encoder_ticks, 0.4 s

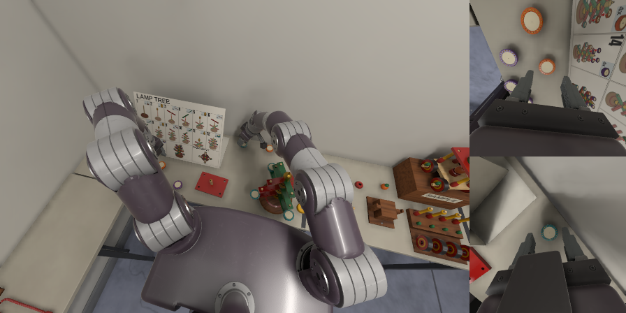R joints -27 71 21 43 22 30 -52, 565 116 60, 16 29 -94, 87 -49 0, 56. L joints 45 35 51 67 1 27 -151, 347 472 77, 0 -2 -100, 97 -25 0, 56. Torso joints 803. Base. Camera 8 20 863, 49 13 -86, 25 -97 0
1742,2855,2286,2538,2299,2393,1461,56,2560,2451,2634,2810,2065,2350,331,56,803,0,0,2048

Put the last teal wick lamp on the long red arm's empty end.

1743,2854,2287,2539,2300,2393,1460,56,2566,2498,2631,2780,2047,2331,346,56,803,0,0,2048
